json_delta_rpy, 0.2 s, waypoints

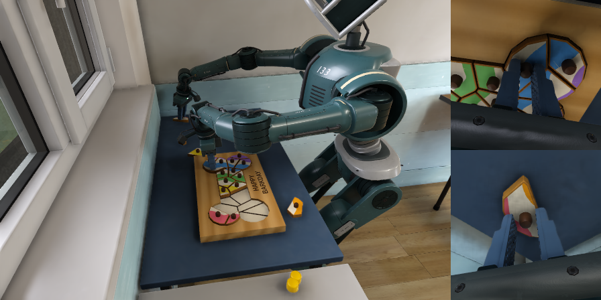R 640 -396 28, 19 -7 -98, 37 93 1, 23. L 466 57 53, -11 0 -99, 5 -100 -1, 14. Base. Camera 397 887 656, 2 -84 -55, -100 0 -4

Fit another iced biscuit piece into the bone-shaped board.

{"right": {"position": {"x": 0.3, "y": 0.1, "z": -1.3}, "rotation": {"roll": 0.1, "pitch": 0.0, "yaw": 0.0}, "grip": 0.10}, "left": {"position": {"x": -0.1, "y": 0.0, "z": -5.3}, "rotation": {"roll": 0.0, "pitch": -0.1, "yaw": 0.0}, "grip": 0.22}, "base": {"forward": -0.1, "left": -0.1, "turn_left": 0.0}}
